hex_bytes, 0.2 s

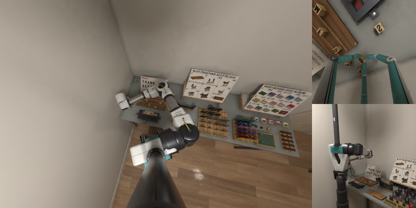R -278 1097 432, 7 97 23, -97 12 -21, 21, tips 0 -19 199, 11 6 197, -15 10 199. Base. Camera 1144, 0 93 36, 100 0 0

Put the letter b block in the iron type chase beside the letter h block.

83776A663800800800F7D80080D7F28008008007F37EE7FA800800800
